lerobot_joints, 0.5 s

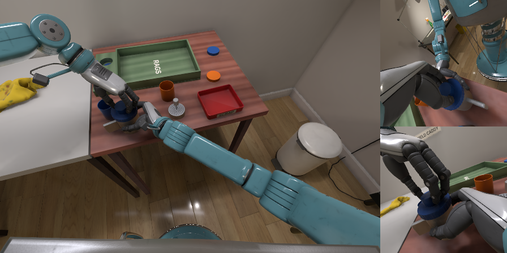R joints 40 -2 -62 80 0 -29 100, 495 213 43, 2 90 -44, 100 -2 0, 62, tips 16 8 124, 21 85 125, 4 86 125. L joints 99 51 -100 89 125 -65 -75, 492 213 109, 0 0 -100, 19 98 0, 34, tips 14 -22 124, 22 -70 125, 4 -71 125. Torso joints 252. Camera 161 2 513, 55 1 -84, 2 -100 0
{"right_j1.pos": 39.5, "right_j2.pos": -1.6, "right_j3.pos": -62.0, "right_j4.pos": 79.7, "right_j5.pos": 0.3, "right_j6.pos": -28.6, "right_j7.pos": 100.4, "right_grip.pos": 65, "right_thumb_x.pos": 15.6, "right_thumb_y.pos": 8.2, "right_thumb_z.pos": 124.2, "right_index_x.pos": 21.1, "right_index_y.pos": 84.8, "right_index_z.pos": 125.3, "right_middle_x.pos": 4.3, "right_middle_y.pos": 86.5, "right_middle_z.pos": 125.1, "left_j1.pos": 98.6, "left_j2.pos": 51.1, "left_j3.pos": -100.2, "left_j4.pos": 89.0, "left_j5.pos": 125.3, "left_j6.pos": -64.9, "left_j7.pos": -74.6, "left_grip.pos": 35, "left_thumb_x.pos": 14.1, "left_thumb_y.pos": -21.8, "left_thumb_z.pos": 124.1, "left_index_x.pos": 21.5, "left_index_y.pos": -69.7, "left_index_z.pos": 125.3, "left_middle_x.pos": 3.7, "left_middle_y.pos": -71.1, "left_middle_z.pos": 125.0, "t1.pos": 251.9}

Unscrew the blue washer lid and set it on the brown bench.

{"right_j1.pos": 39.3, "right_j2.pos": -1.6, "right_j3.pos": -61.8, "right_j4.pos": 80.1, "right_j5.pos": 0.0, "right_j6.pos": -28.8, "right_j7.pos": 100.5, "right_grip.pos": 49, "right_thumb_x.pos": 18.2, "right_thumb_y.pos": 43.1, "right_thumb_z.pos": 117.2, "right_index_x.pos": 20.1, "right_index_y.pos": 62.8, "right_index_z.pos": 122.3, "right_middle_x.pos": 4.2, "right_middle_y.pos": 73.3, "right_middle_z.pos": 124.1, "left_j1.pos": 110.6, "left_j2.pos": 60.9, "left_j3.pos": -115.7, "left_j4.pos": 112.4, "left_j5.pos": 91.2, "left_j6.pos": -36.1, "left_j7.pos": -4.7, "left_grip.pos": 20, "left_thumb_x.pos": 16.4, "left_thumb_y.pos": -39.9, "left_thumb_z.pos": 120.0, "left_index_x.pos": 20.4, "left_index_y.pos": -55.8, "left_index_z.pos": 121.4, "left_middle_x.pos": 4.7, "left_middle_y.pos": -64.1, "left_middle_z.pos": 123.0, "t1.pos": 250.7}
